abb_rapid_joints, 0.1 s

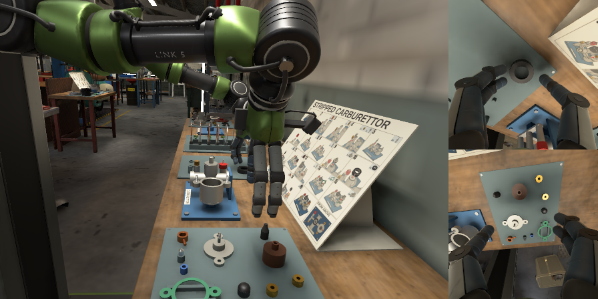R joints 14 4 89 40 -101 81, 481 -247 147, 0 0 -100, 0 -100 0, 99, tips 0 -59 145, 12 57 147, -12 57 147. L joints 6 9 64 41 -58 102, 534 202 37, 0 0 -100, 59 -81 0, 53, tips 0 36 146, 12 -35 147, -12 -34 147. Torso joints 826. Base. Camera 388 -641 331, 8 96 -28, 100 -7 6
T_ROB_R: MoveAbsJ [13.7,4.2,88.8,39.5,-101.0,81.1], vmax, fine, tool0;
T_ROB_R: g_MoveTo 99.1;
T_ROB_R: Set_thumb [0.0,-58.7,145.4];
T_ROB_R: Set_index [11.5,57.5,146.7];
T_ROB_R: Set_middle [-11.5,57.5,146.7];
T_ROB_L: MoveAbsJ [5.5,9.0,63.9,41.3,-57.6,102.2], vmax, fine, tool0;
T_ROB_L: g_MoveTo 53.0;
T_ROB_L: Set_thumb [0.0,35.7,145.8];
T_ROB_L: Set_index [11.5,-34.5,147.1];
T_ROB_L: Set_middle [-11.5,-34.2,146.6];
Set_torso [825.6];
Set_base [0.0,0.0,0.0];

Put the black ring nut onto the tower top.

T_ROB_R: g_MoveTo 99.2;
T_ROB_R: Set_thumb [0.0,-59.0,145.4];
T_ROB_R: Set_index [11.5,57.6,146.0];
T_ROB_R: Set_middle [-11.5,57.6,146.1];
T_ROB_L: MoveAbsJ [5.7,10.1,59.8,42.7,-55.4,99.7], vmax, fine, tool0;
T_ROB_L: Set_thumb [0.0,35.8,145.8];
T_ROB_L: Set_index [11.5,-34.6,147.0];
T_ROB_L: Set_middle [-11.5,-34.3,146.5];
Set_base [0.2,0.1,0.0];
